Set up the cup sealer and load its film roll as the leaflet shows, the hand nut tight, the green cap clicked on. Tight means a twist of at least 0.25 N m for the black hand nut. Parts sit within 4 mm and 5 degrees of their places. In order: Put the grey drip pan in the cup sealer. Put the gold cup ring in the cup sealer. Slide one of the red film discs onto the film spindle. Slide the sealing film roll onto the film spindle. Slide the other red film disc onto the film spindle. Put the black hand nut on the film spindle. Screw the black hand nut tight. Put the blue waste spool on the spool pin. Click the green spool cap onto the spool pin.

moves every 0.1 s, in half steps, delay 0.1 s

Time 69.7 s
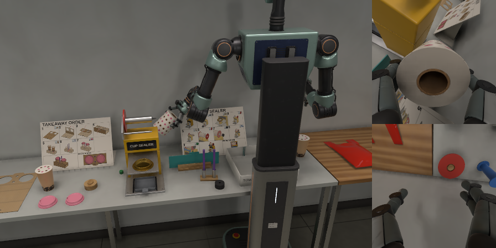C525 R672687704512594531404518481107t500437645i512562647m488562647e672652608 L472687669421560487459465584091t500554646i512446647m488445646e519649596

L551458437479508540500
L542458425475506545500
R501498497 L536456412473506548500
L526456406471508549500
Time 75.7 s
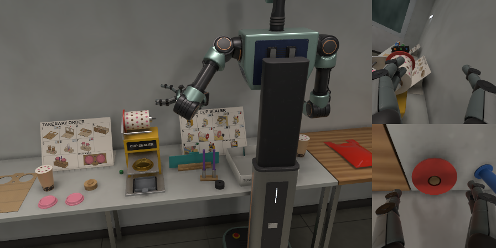C525 R660728708494594534402500482126t500425645i512574647m488574647e665653611 L461637652402491516518456588115t500567645i512435647m488435647e496628569

L518410571543510494500
L513428550534508494500
L508452530523506496500
L504474511513502499500
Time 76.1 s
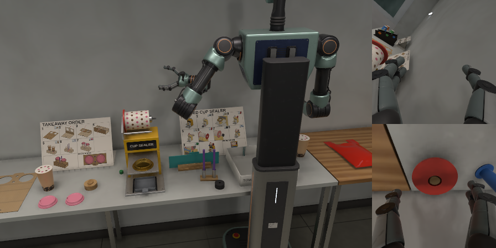C525 R660728708494594534402500482126t500425645i512574647m488574647e665653611 L465620668402491519520432570115t500567645i512435647m488435647e494634582

L503490501
hold
hold
hold
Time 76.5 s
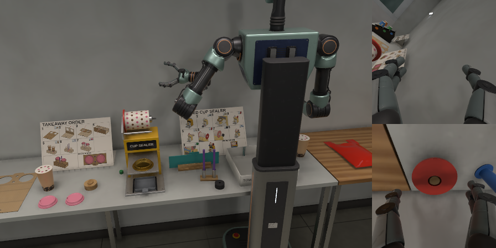C525 R660728708494594534402500482126t500425645i512574647m488574647e665653611 L465616669402490519520428566115t500567645i512435647m488435647e494635585

hold
hold
L501500497
hold
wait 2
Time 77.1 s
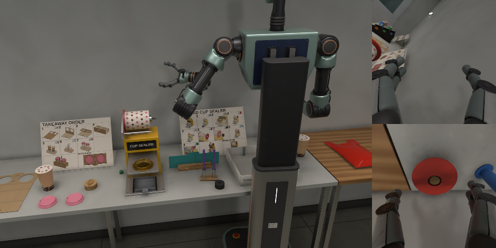C525 R660728708494594534402500482126t500425645i512574647m488574647e665653611 L465617669402490519520428566115t500567645i512435647m488435647e494635585

Rt500499499i500502499m500502499
Rt500491495i500509496m500509496
Rt500482488i500519489m500519489
Rt500477483i500524485m500524485
Rt500481485i500520486m500520486
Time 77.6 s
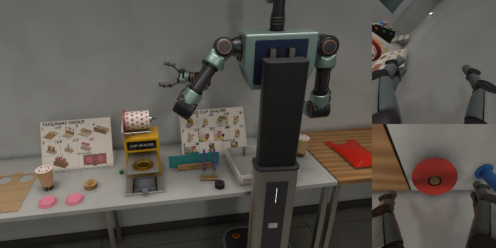C525 R660728708494594534402500482126t500409635i512590638m488590638e665653611 L465617670402490519520428566115t500567645i512435647m488435647e494635585

hold
hold
hold
Rt500500499
R501508502t500509507i500491505m500491505
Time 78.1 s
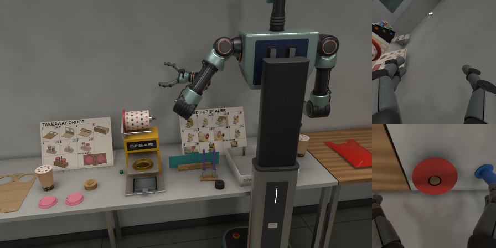C525 R660728708494594534402500482126t500398626i512602629m488602629e665653611 L465617670402490519520428566115t500567645i512435647m488435647e494635585

R500526507t500512510i500487508m500487508
R496540514t500512510i500487508m500487508
R497550518t500511509i500488508m500488508
R498550517t500508506
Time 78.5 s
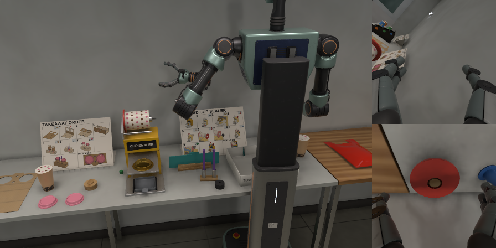C525 R660735710494594534402500482126t500410636i512589637m488589637e664652617 L465617669402490519520428566115t500567645i512435647m488435647e494635585

R498542513t500507504i500494504m500494504
R499534510500500500500i500498502
R500526507t500507503i500496502m500495502
R500518507t500517507i500487505m500487505
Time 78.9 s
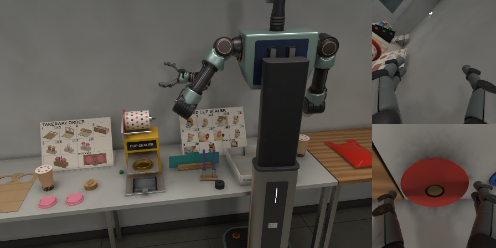C525 R659743713494594534402500482126t500417641i512583642m488582642e663651623 L465617670402490519520428566115t500567645i512435647m488435647e494635585

Rt500498499i500497501m500499500
Rt500506503i500491504m500493503
Rt500492498i500505499m500505499
Rt500496498m500504499
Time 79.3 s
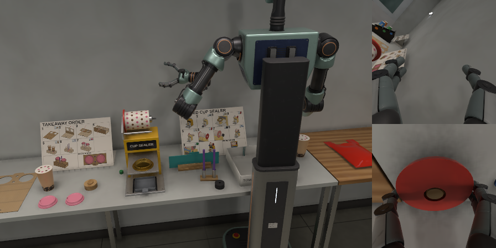C525 R659745715494594534402500482126t500423644i512575645m488576644e662651626 L465617670402490519520428566115t500567645i512435647m488435647e494635585

Ri500506497
Ri500502499
Rt500499500
hold
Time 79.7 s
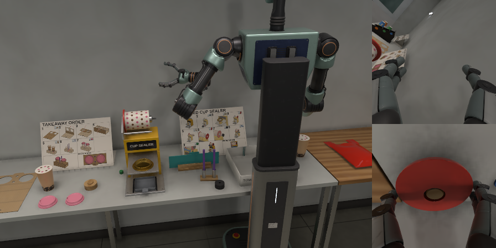C525 R659745714494594534402500482126t500419642i512580643m488580643e662651626 L465617669402490519520428566115t500567645i512435647m488435647e494635585

hold
Rt500507503i500494503m500496502
Rt500507503
Ri500494503
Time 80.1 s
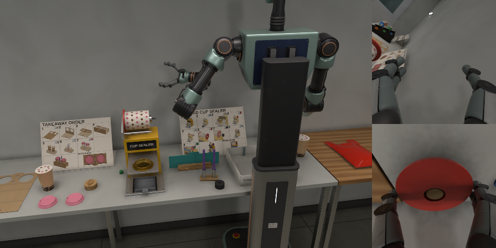C525 R659745714494594534402500482126t500422644i512578645m488578644e662651626 L465617669402490519520428566115t500567645i512435647m488435647e494635585

Rt500501501i500495501m500497502
Rt500500501i500501500m500497502
Rt500502500m500497501
Rt500504500m500495500
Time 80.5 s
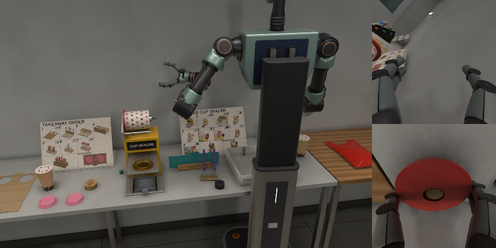C525 R659745714494594534402500482126t500424645i512575646m488575646e662651626 L465617669402490519520428566115t500567645i512435647m488435647e494635585

Rt500499500m500495500
Rt500499500i500497501m500499500
Rt500512504i500489504m500493503
R501498497t500528506i500479506m500483505
Rt500539505i500471507m500472506
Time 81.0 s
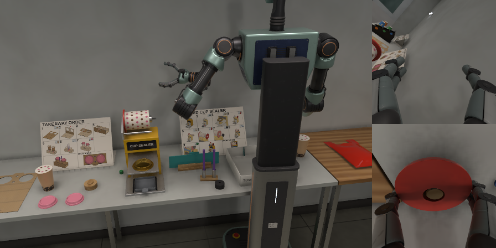C525 R659745714494594534402500482126t500426646i512574646m488571647e662651626 L465617669402490519520428566115t500567645i512435647m488435647e494635585

R501496497m500472505
R501486497i500473506m500471505
R502474499m500470505
R502464499
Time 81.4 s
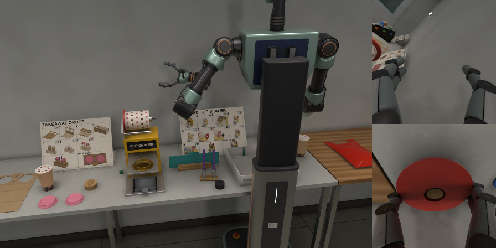C525 R659744714494594533402500482122t500431647i512571647m488570647e663651624 L465617670402490519520428566115t500567645i512435647m488435647e494635585

R501450497499500503500
R499430494499504505500
R497420483494508513500
R487428459485516530500
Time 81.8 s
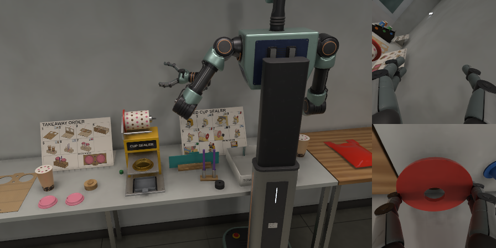C525 R659731713492594533401497485122t500431647i512571647m488570647e665652617 L465617670402490519520428566115t500567645i512435647m488435647e494635585

R477438441480522544500
R471442438476524551500
R466438446473526553500
R464432454471528554500
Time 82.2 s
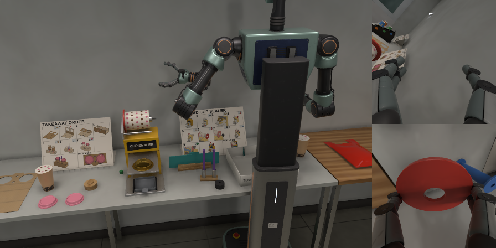C525 R653718702467592522406466503122t500431647i512571647m488570647e675651610 L465617669402490519520428566115t500567645i512435647m488435647e494635585

R460424459470528555500
R460422459470526555500
R460422459469524553500
R461422458466524552500
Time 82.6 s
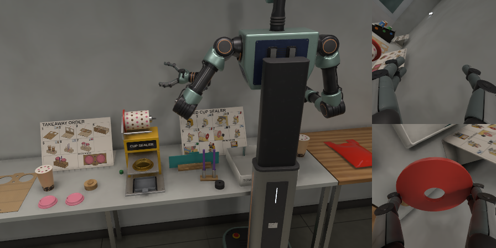C525 R645704694441579514425439527122t500431647i512571647m488570647e682650607 L465617670402490519520428566115t500567645i512435647m488435647e494635585

R461420458466524552500
R461420458466522552500
R462420459465520551500
R466424462466518548500
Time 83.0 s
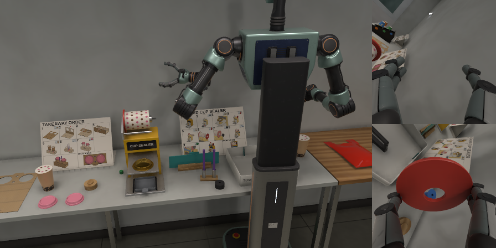C525 R636687685417555509458428555122t500431647i512571647m488570647e690646601 L465617670402490519520428566115t500567645i512435647m488435647e494635585

R471436466470516543500
R479452475477512532500
R488468484486506520500
R495484491494502510500
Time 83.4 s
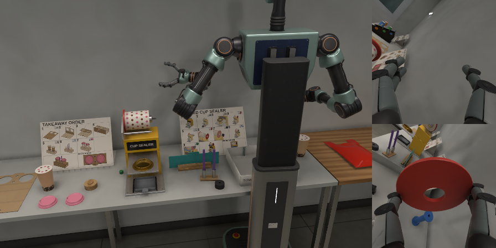C525 R629671678405529510489435575122t500431647i512571647m488570647e693644593 L465617669402490519520428566115t500567645i512435647m488435647e494635585

hold
hold
hold
hold
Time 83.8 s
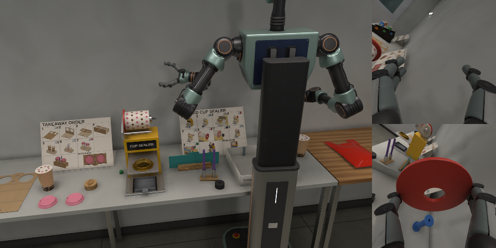C525 R629670677404526510491436576122t500431647i512571647m488570647e693644593 L465617670402490519520428566115t500567645i512435647m488435647e494635585

R499498498
Ri500475506m500469505
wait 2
B500501500
B499505500
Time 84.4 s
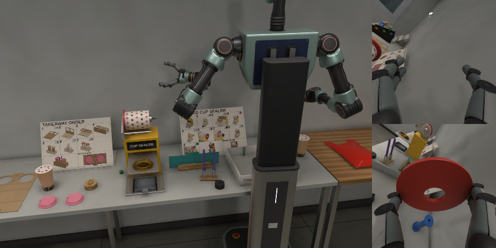C525 R628670677404526510491436576122t500431647i512571647m488570647e693644593 L465617669402490519520428566115t500567645i512435647m488435647e494635585

B497511500
R496498498 B496518500
B494525500
B493532500
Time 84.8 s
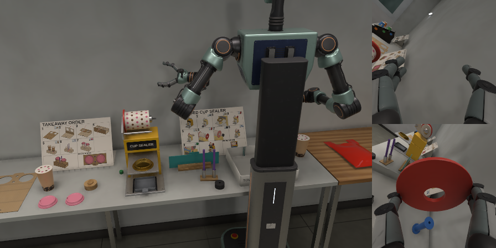C525 R625671677404526510491436576122t500431647i512571647m488570647e689644592 L462616669402490519521428566115t500567645i512435647m488435647e490635584

B491538500
B490544500
B489548500
B487554501
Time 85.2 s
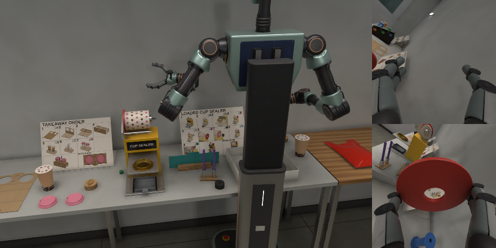C525 R606671672404526510491436576122t500431647i512571647m488570647e668644587 L443617664402490519520428566115t500567645i512435647m488435647e469635578

B486558501
B486562500
B485565500
B484568500
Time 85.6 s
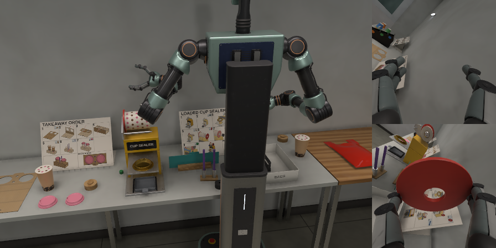C525 R585671666404526510491436576122t500431647i512571647m488570647e649644582 L421617658402490519520428566115t500567645i512435647m488435647e451635573

B484569500
B484571500
B484571501
B483573501
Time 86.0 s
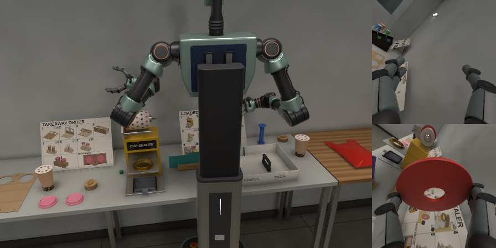C525 R551670658404526510490436576122t500431647i512571647m488570647e612644573 L387617649402490519520428566115t500567645i512435647m488435647e413635563

B483572500
Rm500468505 B484568500
B484568500
B485566501
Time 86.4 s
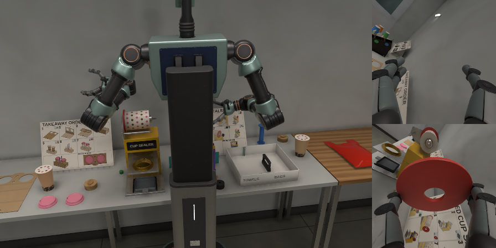C525 R524670651404527510490436576122t500431647i512571647m488570647e589644567 L360617642402491519520428566115t500567645i512435647m488435647e391635558

B485563500
B486559500
B487555500
B489550501
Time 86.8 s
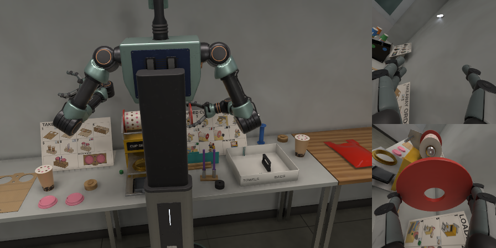C525 R497670644404526510490436576122t500431647i512571647m488570647e562644560 L334617635402490519520428566115t500567645i512435647m488435647e364635550

B490544500
B491539500
B493532500
B494526500
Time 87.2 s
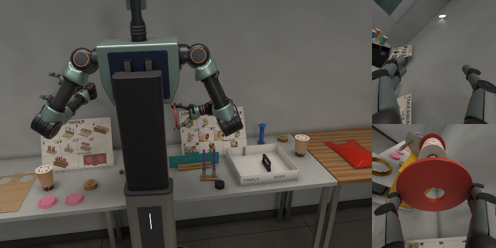C525 R477670638404527510490436576122t500431647i512571647m488570647e543644555 L314617630402491519520428566115t500567645i512435647m488435647e344635545

B495519500
B497513500
B499507500
hold
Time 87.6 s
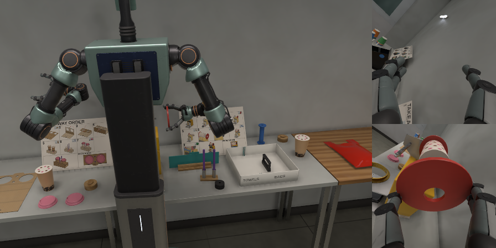C525 R468670636404527510490436576122t500431647i512571647m488570647e534644552 L305617627402491519520428566115t500567645i512435647m488435647e335635543

hold
hold
hold
hold
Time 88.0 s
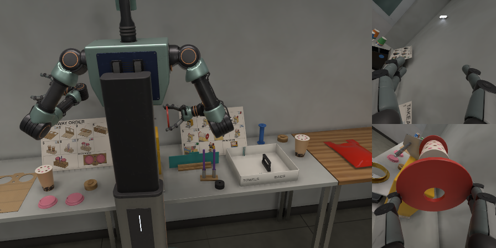C525 R468671636404526510490436576122t500431647i512571647m488570647e533644552 L305617628402490519520428566115t500567645i512435647m488435647e335635543

R476498495
R457500493t500534504i500476506m500467505
R452498493
R459498494
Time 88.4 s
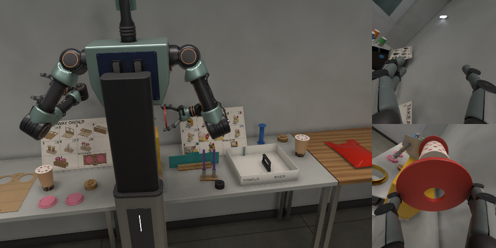C525 R464671636404526510490436576122t500431647i512571647m488570647e528646551 L305617627402490519520428566115t500567645i512435647m488435647e335635543

R476498495
hold
hold
hold
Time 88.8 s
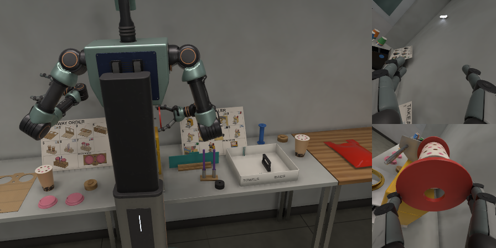C525 R458671635404526510490436576122t500431646i512571647m488570647e521648551 L305617627402490519520428566115t500567645i512435647m488435647e335635543

hold
hold
hold
R486498496
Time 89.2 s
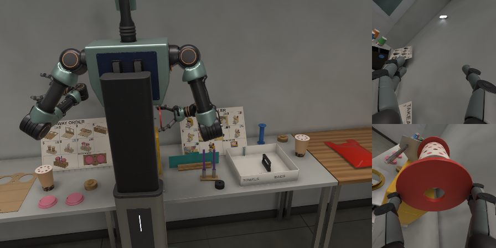C525 R458671635404526510490436576122t500431646i512571647m488570647e522648551 L305617627402490519520428566115t500567645i512435647m488435647e335635543

R474496495
R466496494499500503500
R466496494
R469496495
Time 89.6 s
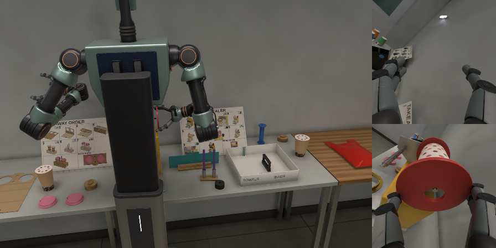C525 R453670635404526510491436576122t500431646i512571647m488570647e516649550 L305617627402490519520428566115t500567645i512435647m488435647e335635543

R476496495
R481498495
R482498497
R484498496
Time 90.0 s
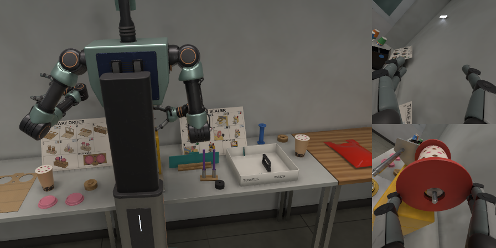C525 R447670634404525510491436576122t500431646i512571647m488570647e508650549 L305617627402490519520428566115t500567645i512435647m488435647e335635543

R484498496
hold
R496498498
hold
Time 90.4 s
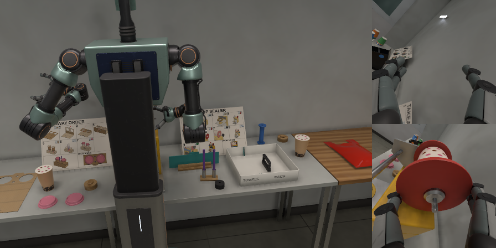C525 R444670634404525510491436576122t500431646i512571647m488570647e504650549 L305617627402490519520428566115t500567645i512435647m488435647e335635543

hold
R499500498t500525504i500483505m500475505
Rt500508502i500494502m500492502
Rt500499500i500501500m500501500
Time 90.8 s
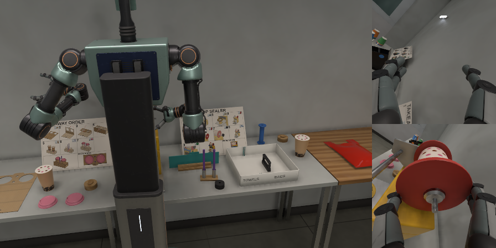C525 R444670634404525510491436576123t500431646i512571647m488570647e503651549 L305617627402490519520428566115t500567645i512435647m488435647e335635543

R503498498t500499501i500502500m500502500
Rt500498501i500502499m500503500
R507496496t500498500i500503499m500504499
R516494495t500493497i500507496m500507497
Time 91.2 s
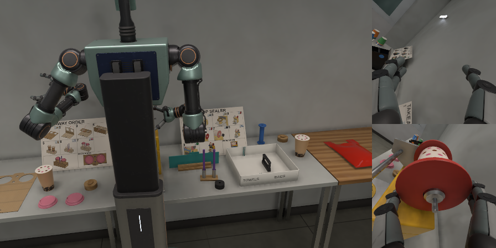C525 R444670634404525510491436576126t500426646i512575646m488573647e504651549 L305617627402490519520428566115t500567645i512435647m488435647e335635543

R527492495t500492495i500506497
R543488494t500494496i500503498
R553486492t500498499
R550486494m500501499
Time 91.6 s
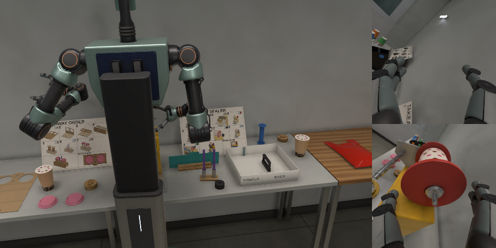C525 R449669633404526510491436576126t500419642i512580643m488579644e511650548 L305617627402490519520428566115t500567645i512435647m488435647e335635543

R536490495
R519494496
hold
hold
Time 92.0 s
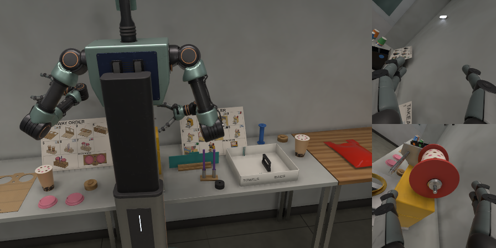C525 R458667632404525510491436576126t500418642i512580643m488580643e523647548 L305617627402490519520428566115t500567645i512435647m488435647e335635543

hold
R520506486504494491500t500506503i500496502m500496502
R541518471506488478500t500514503i500488503m500489503
R562534455508482465500m500489503
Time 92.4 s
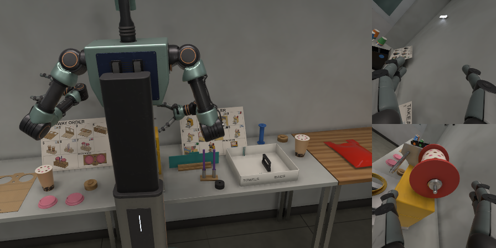C525 R460668630405530508485435575126t500422644i512578644m488578644e528645547 L304617627402490519520428566115t500567645i512435647m488435647e335635543

R574550445512480458500i500490502m500490502
R582560438515478454500t500501500i500487501m500486501
R581564436514476452500i500487500m500487500
R582564438514476452500t500506500i500488500m500488500
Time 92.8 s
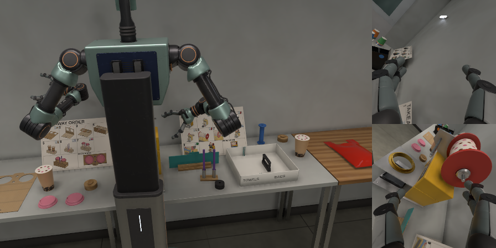C525 R476680618418558498455438564113t500432646i512562647m488562647e545634543 L305617627402490519520428566115t500567645i512435647m488435647e335635543

R583562440513476455500t500509500i500489500m500489500
R584560442512474458500t500510500i500488500m500488500
R588560444512472458500t500509500i500495500m500495500
R593560445514472457500t500509500i500495500m500495500
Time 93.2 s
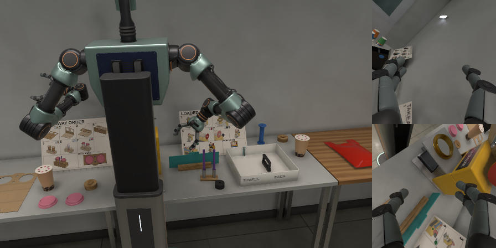C525 R492692607439579493429450550092t500440646i512549647m488549647e553625539 L305617627402490519520428566115t500567645i512435647m488435647e335635543

R597558448514472457500t500509500i500497500m500497500
R598554454514470457500t500510500
R601552455514468457500t500505500i500493500m500493500
R599548456514470461500t500500499i500499500m500499500
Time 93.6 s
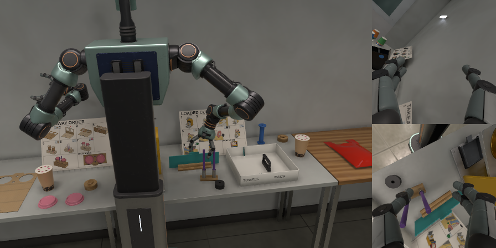C525 R514706596468595492408472528077t500451646i512545647m488545647e560615536 L305617627402490519520428566115t500567645i512435647m488435647e335635543

R598548454515470463500t500502500
R582562461512474470500t500502500
R558574473508482479500
R528564484505490488500i500501500
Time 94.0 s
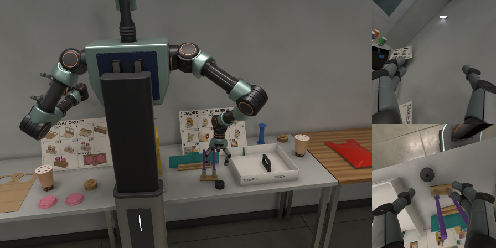C525 R535718588495600498400495504072t500454646i512543647m488543647e560610530 L305617627402490519520428566115t500567645i512435647m488435647e335635543

R502544492
R494524497499498498500
hold
hold
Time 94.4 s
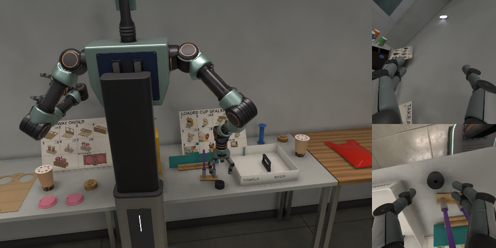C525 R538728585500600500400500499072t500455646i512544647m488543647e550619526 L305617627402490519520428566115t500567645i512435647m488435647e335635543

hold
hold
hold
hold
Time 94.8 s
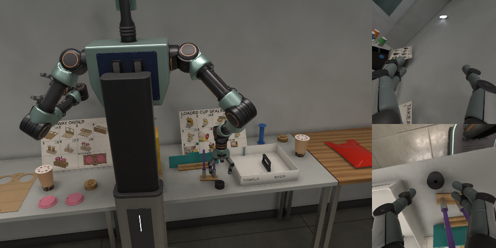C525 R538728585500600499400500499072t500455646i512544647m488543647e550619526 L305617627402490519520428566115t500567645i512435647m488435647e335635543

hold
hold
R499498503
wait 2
R499500498
